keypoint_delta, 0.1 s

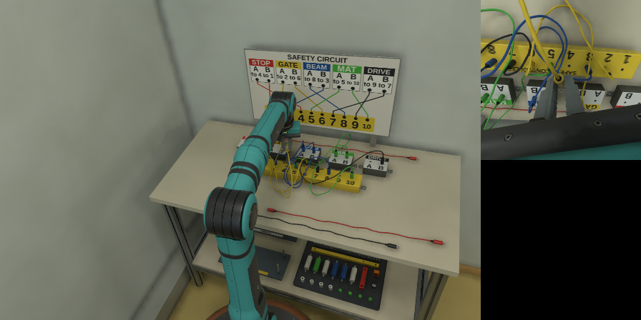R 54 977 1163, 2 100 8, -100 2 10, 13. Base. Camera 1150, -9 66 75, 99 14 0

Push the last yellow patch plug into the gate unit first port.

R483502574489500462516499444 B500500500
